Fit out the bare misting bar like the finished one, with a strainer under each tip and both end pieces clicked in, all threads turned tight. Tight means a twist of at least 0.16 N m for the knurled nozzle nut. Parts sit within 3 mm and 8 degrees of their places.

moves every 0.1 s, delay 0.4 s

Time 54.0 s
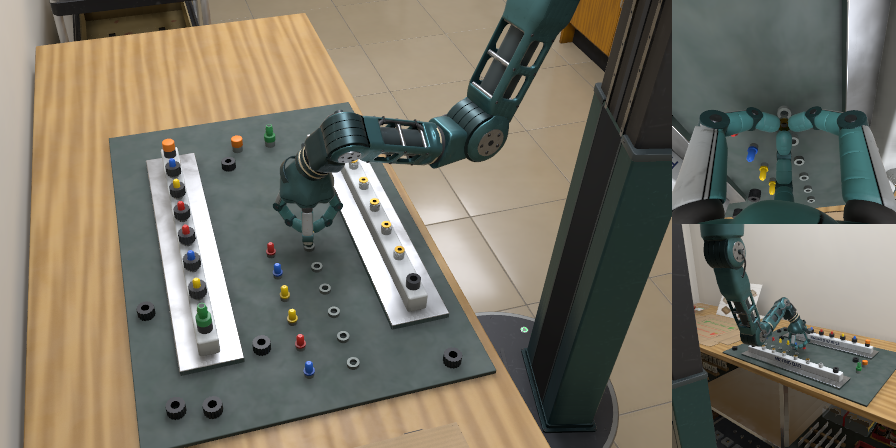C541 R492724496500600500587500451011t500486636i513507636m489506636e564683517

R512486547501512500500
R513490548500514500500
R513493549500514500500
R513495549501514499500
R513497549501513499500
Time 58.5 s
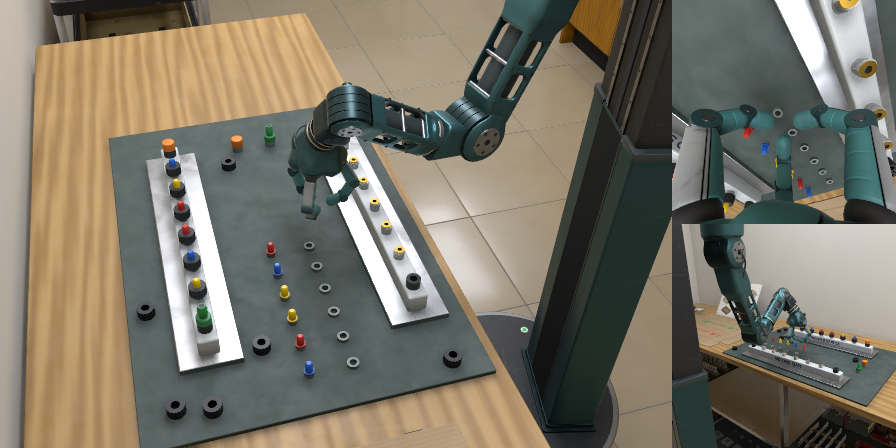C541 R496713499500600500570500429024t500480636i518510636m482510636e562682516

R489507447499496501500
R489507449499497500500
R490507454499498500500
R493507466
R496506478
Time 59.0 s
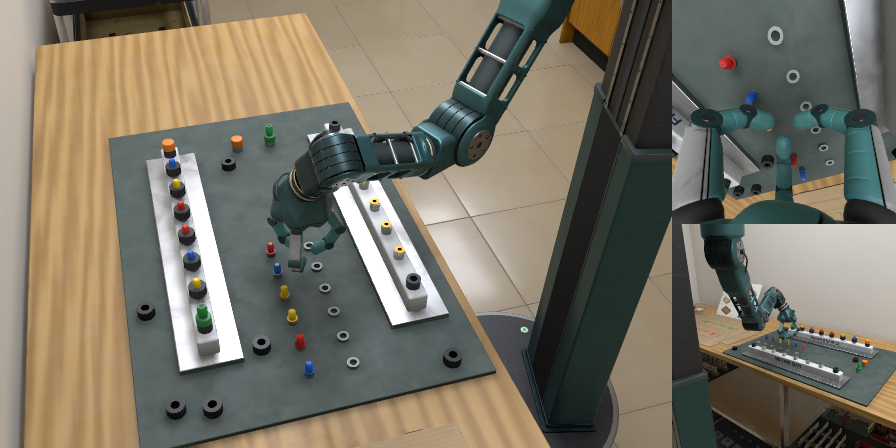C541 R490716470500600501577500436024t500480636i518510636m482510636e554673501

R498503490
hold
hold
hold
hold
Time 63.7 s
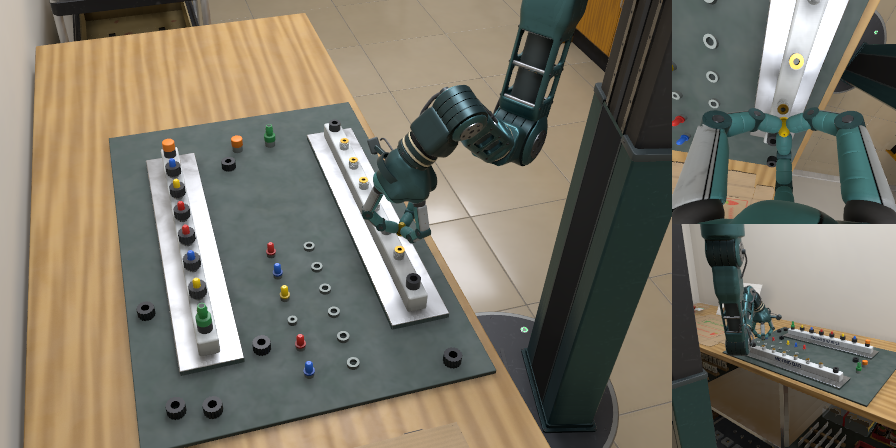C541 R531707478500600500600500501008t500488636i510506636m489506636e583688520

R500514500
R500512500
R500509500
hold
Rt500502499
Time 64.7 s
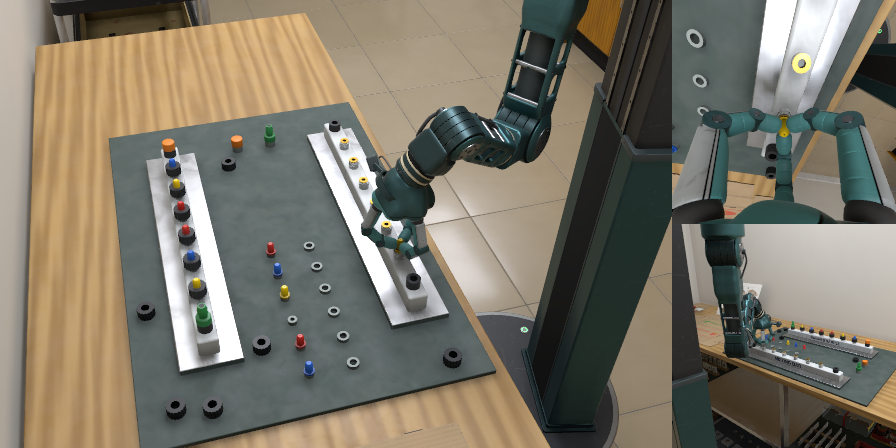C541 R531715478500600500600500501008t500488636i510506636m489506636e585688523

R500498500t500498500i501501500m499501500
R500491500500499500500t500498500i502501500m498501500
R498485498500498500500t500497500i503501500m497501500
R493481490500498500500t500494500i506503500m495503500
R487482481
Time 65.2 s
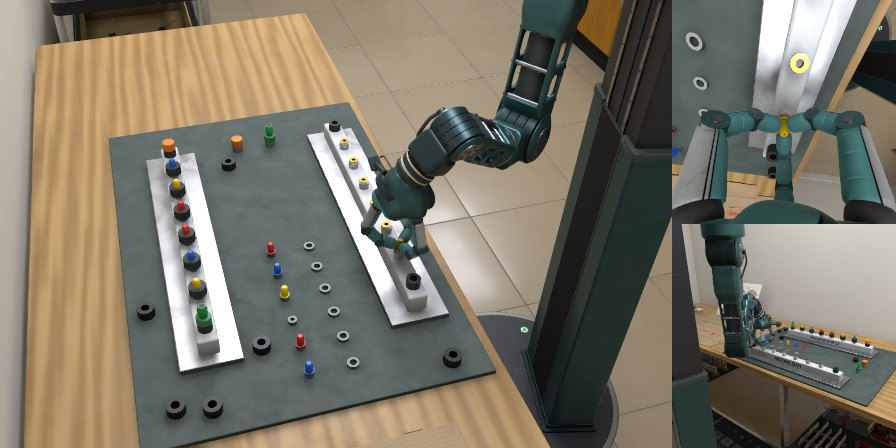C541 R531715478500600500600500498009t500487636i511506636m489507636e585688523

R479488469500498500500
R472495460
R469501456500497500500
R469505456500497500500
R469508456499496500500
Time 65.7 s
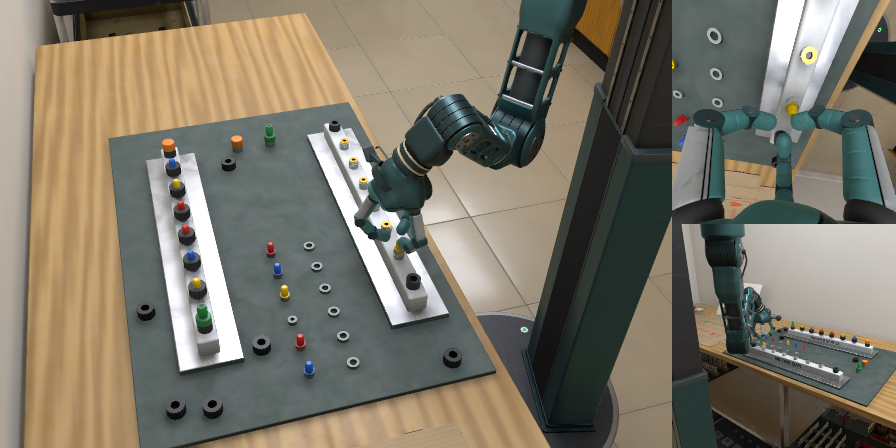C541 R529709475500600500600500500019t500482636i515509636m485509636e580687517

R470511456499496501500m499500500
R470513456499497501500
R470514457499497501500
R472516459
R475516464499498501500
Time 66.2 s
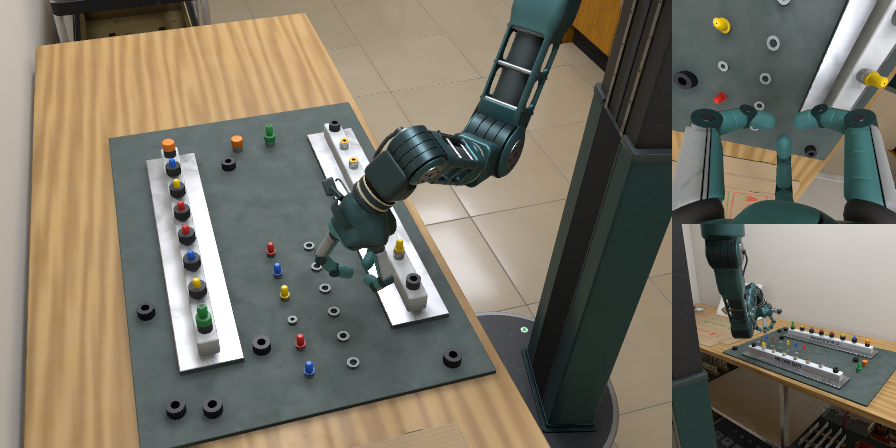C541 R514708454501600501600499505024t500480636i518510637m483510636e567678499

R481514473
R487510482
R494506491
hold
hold
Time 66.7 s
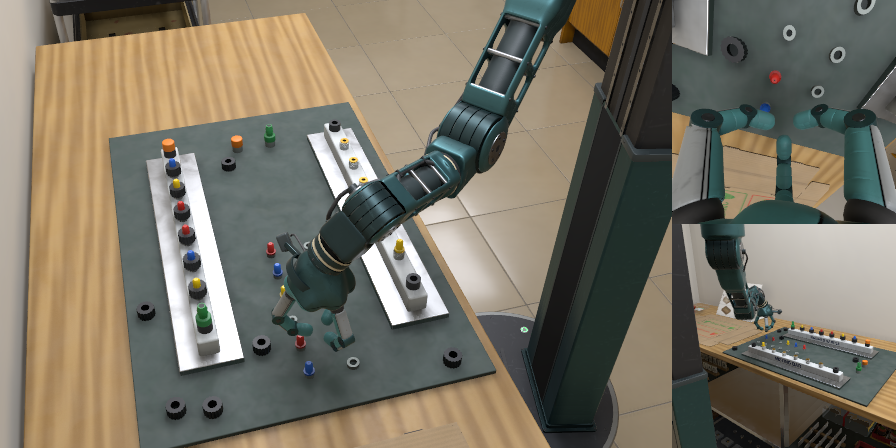C541 R497717429501600501599499511025t500479636i518510637m482510636e555663483

hold
R500507500
R499514500
R500519500
R500519500
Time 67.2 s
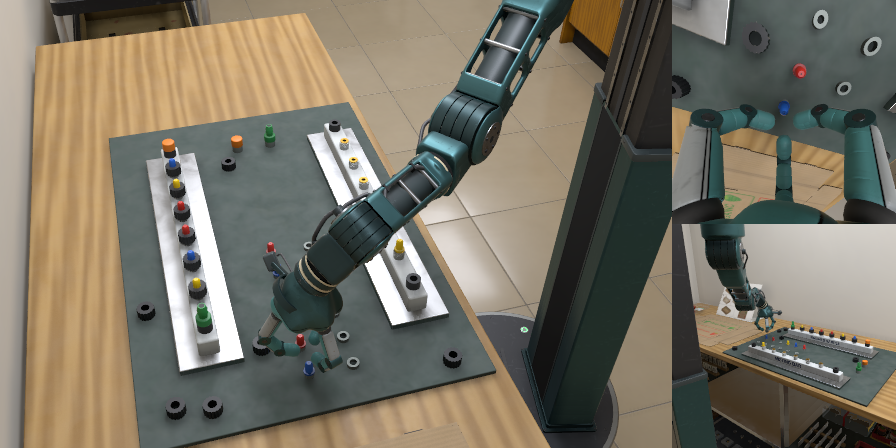C541 R494719424500600500599500511025t500479636i518510637m482510636e551656479

R500516501
R500511500
R500505500
hold
hold
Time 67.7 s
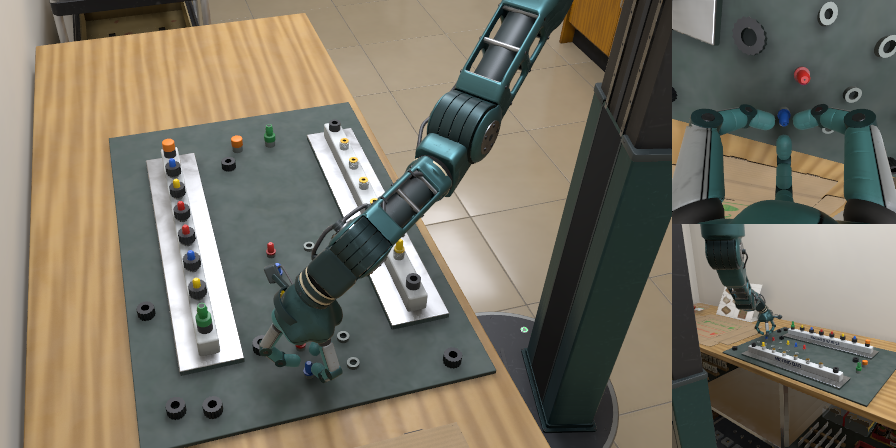C541 R494725425500600500599500511025t500479636i518510637m482510636e551655477

Rt500505500i496497500m504498500
hold
Ri496497500m504498500
Rt500503501i495497500m504498500
Rt500503501m504498500
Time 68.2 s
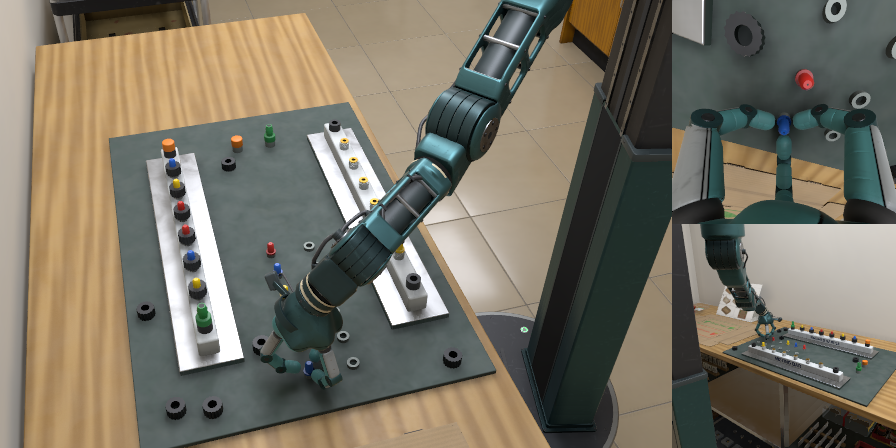C541 R494729425500600500599500511025t500479636i518510637m482510636e550653477

Rt500504500i495497500m504498500
Rt500505500i498499500m504498500
Rt500501499i498499498m501499499
R500501500t500502498i496498496m503498497
Rt500502497i494497495m504498496
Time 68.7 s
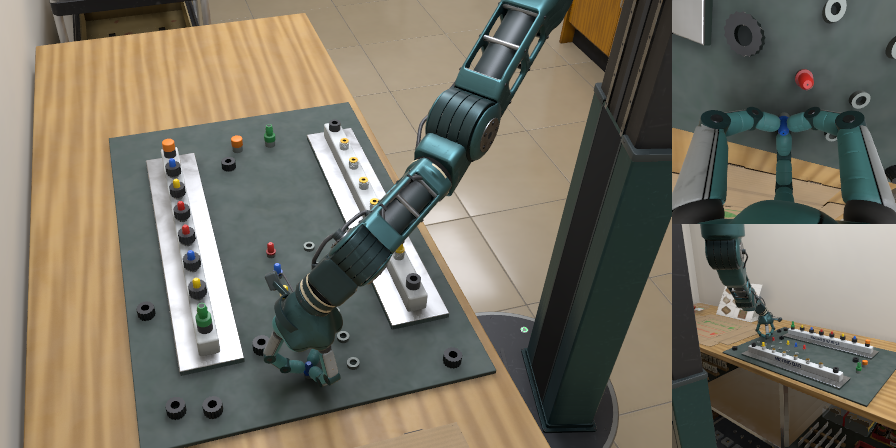C541 R494729425500600500599500511010t500486637i511506637m488507636e550653477

R500496500i496498497m503498498
R500487500
R502478505
R505471513
R511471524500502500500
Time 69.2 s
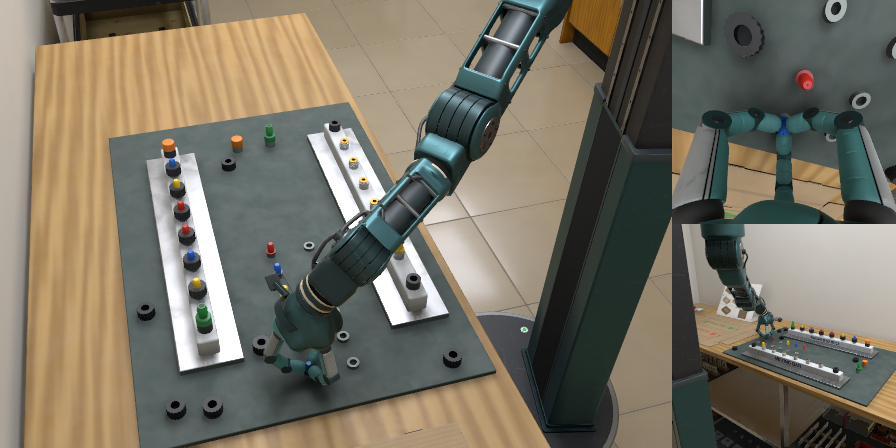C541 R494729425500600500599500511008t500487636i510506636m489506636e550653477

R517473535500503499500m504498497
R521478543500504499500t500503498i495497497
R522483547501504499500
R522488550501505500500
R523491550501506500500
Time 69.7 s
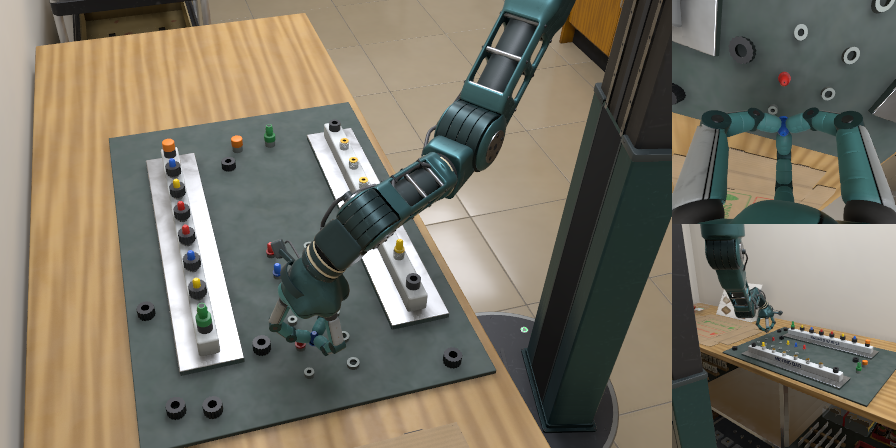C541 R497717431499600499600501509008t500487636i510506636m489506636e555663484

R524494550501506499500
R523495550501506499500
R523497551501505499500
R523498551501505499500
R523499549501504499500
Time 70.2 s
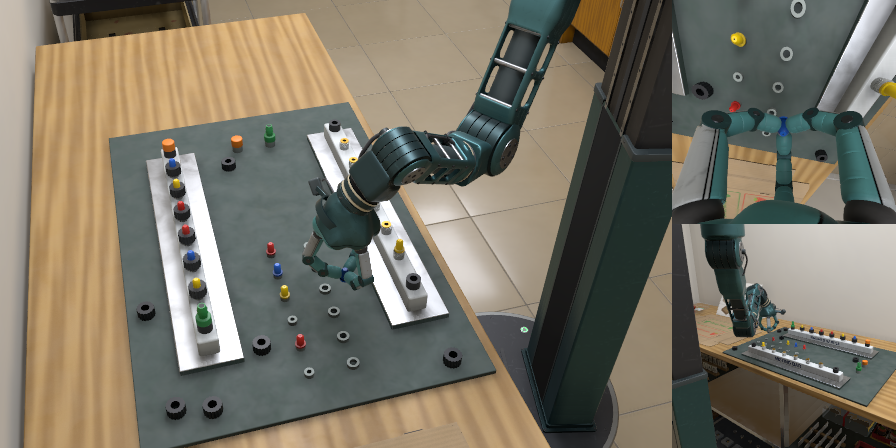C541 R509709457499600499600501501008t500487636i510506636m489506636e565678501

R522500546501503500500
R518500540
R513500529
R508500517i496498498
Rt500502499i497498498m503498498
